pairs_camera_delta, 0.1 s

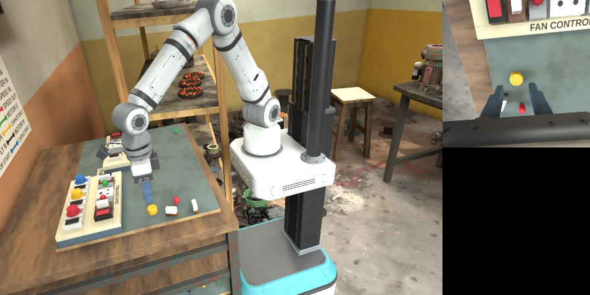R -202 126 825, 7 88 48, -27 -44 85, 41. Base. Camera 566, -7 -88 -47

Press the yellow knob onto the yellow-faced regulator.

position x=+1 y=+17 z=+9 | base forward=+0 left=+0 turn_left=+0.0
